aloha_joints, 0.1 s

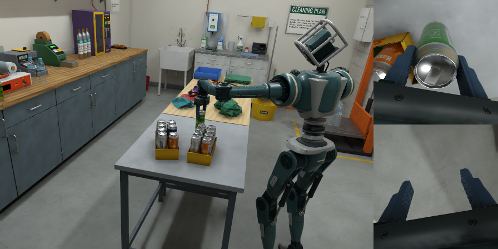R joints 94 57 -99 113 -90 85 -73, 417 -243 1033, 0 0 -100, 78 62 0, 68. L joints 76 70 -81 83 -94 84 38, 468 465 994, 0 -1 -100, 42 -91 1, 57. Torso joints 486. Base. Camera -1067 1372 1659, 82 -43 -39, -44 -90 7
[1.318, 1.221, -1.422, 1.451, -1.642, 1.467, 0.660, 0.51, 1.642, 0.999, -1.721, 1.980, -1.571, 1.477, -1.267, 0.62, 0.486, 0.000, 0.000, 0.000]

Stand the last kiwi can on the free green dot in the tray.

[1.395, 1.267, -1.373, 1.425, -1.623, 1.585, 0.586, 0.42, 1.642, 1.000, -1.722, 1.981, -1.572, 1.476, -1.268, 0.62, 0.486, 0.000, 0.000, 0.000]
